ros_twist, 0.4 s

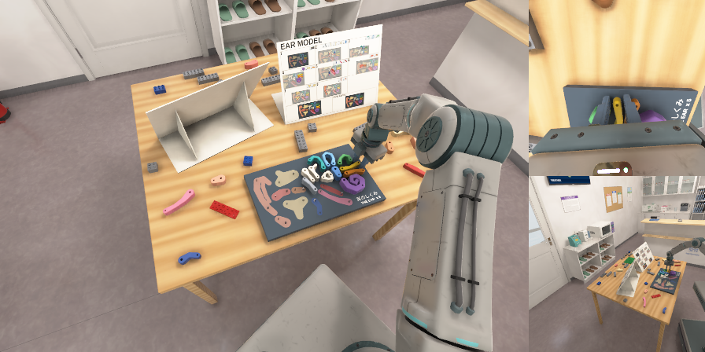R 572 367 37, 0 -1 -100, -26 -96 0, 24. Base. Head 48 58. Camera -30 202 788, 35 39 -85, 74 -67 0

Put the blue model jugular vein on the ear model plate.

twist: {linear: {x: -0.018, y: 0.003, z: 0.069}, angular: {x: 0.00, y: 0.00, z: 0.02}}
gripper: {position: 0.024}
cmd_vel: {linear: {x: 0.000, y: 0.000}, angular: {z: 0.000}}
head: {pan: 0.00, tilt: 0.00}
